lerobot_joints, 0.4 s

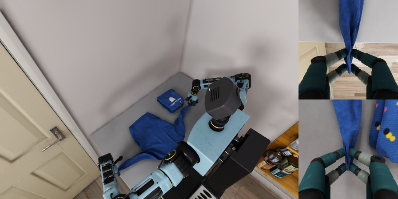R joints 42 82 -68 113 73 -69 33, 373 -372 54, 0 0 -100, 100 1 0, 0, tips 18 -10 129, 19 6 128, -19 8 129, -19 -8 129. L joints 32 87 -59 106 79 -64 20, 370 442 53, 0 0 -100, -100 0 0, 1, tips 18 11 129, 19 -7 128, -19 -8 129, -19 8 129. Torso joints 745. Base. Camera -25 480 1146, 48 -44 -76, -69 -72 -2
{"right_j1.pos": 41.8, "right_j2.pos": 82.0, "right_j3.pos": -68.2, "right_j4.pos": 113.3, "right_j5.pos": 73.3, "right_j6.pos": -68.5, "right_j7.pos": 32.8, "right_grip.pos": 0, "right_thumb_x.pos": 17.8, "right_thumb_y.pos": -10.2, "right_thumb_z.pos": 129.3, "right_index_x.pos": 18.6, "right_index_y.pos": 6.2, "right_index_z.pos": 128.1, "right_middle_x.pos": -18.6, "right_middle_y.pos": 7.6, "right_middle_z.pos": 128.6, "right_ring_x.pos": -18.6, "right_ring_y.pos": -8.4, "right_ring_z.pos": 129.3, "left_j1.pos": 32.1, "left_j2.pos": 87.2, "left_j3.pos": -59.5, "left_j4.pos": 105.6, "left_j5.pos": 79.4, "left_j6.pos": -64.1, "left_j7.pos": 20.1, "left_grip.pos": 1, "left_thumb_x.pos": 17.7, "left_thumb_y.pos": 11.0, "left_thumb_z.pos": 129.2, "left_index_x.pos": 18.6, "left_index_y.pos": -6.6, "left_index_z.pos": 128.2, "left_middle_x.pos": -18.6, "left_middle_y.pos": -8.4, "left_middle_z.pos": 128.8, "left_ring_x.pos": -18.6, "left_ring_y.pos": 8.2, "left_ring_z.pos": 128.7, "t1.pos": 745.4, "forward.pos": 0.0, "left.pos": 0.0, "turn_left.pos": 0.0}

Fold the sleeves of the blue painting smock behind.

{"right_j1.pos": 42.3, "right_j2.pos": 82.3, "right_j3.pos": -67.7, "right_j4.pos": 114.2, "right_j5.pos": 73.7, "right_j6.pos": -69.5, "right_j7.pos": 32.5, "right_grip.pos": 0, "right_thumb_x.pos": 18.5, "right_thumb_y.pos": 7.7, "right_thumb_z.pos": 120.3, "right_index_x.pos": 18.6, "right_index_y.pos": -18.1, "right_index_z.pos": 113.3, "right_middle_x.pos": -18.6, "right_middle_y.pos": -18.0, "right_middle_z.pos": 112.7, "right_ring_x.pos": -18.6, "right_ring_y.pos": 18.3, "right_ring_z.pos": 113.1, "left_j1.pos": 32.1, "left_j2.pos": 87.3, "left_j3.pos": -59.5, "left_j4.pos": 105.6, "left_j5.pos": 79.4, "left_j6.pos": -64.1, "left_j7.pos": 20.2, "left_grip.pos": 0, "left_thumb_x.pos": 18.4, "left_thumb_y.pos": -6.8, "left_thumb_z.pos": 120.2, "left_index_x.pos": 18.6, "left_index_y.pos": 18.2, "left_index_z.pos": 113.1, "left_middle_x.pos": -18.6, "left_middle_y.pos": 17.0, "left_middle_z.pos": 112.9, "left_ring_x.pos": -18.6, "left_ring_y.pos": -17.0, "left_ring_z.pos": 112.9, "t1.pos": 745.5, "forward.pos": -0.2, "left.pos": 0.0, "turn_left.pos": 0.0}
